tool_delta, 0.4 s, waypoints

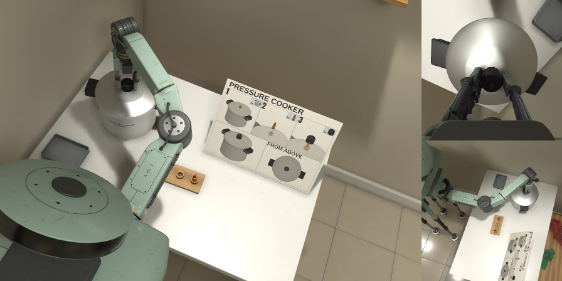R -128 1234 1036, 0 100 0, -98 0 -18, 40. Base. Camera 2185, 11 83 55, 99 -13 0

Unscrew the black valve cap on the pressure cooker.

R499499500500500391461 B500500500
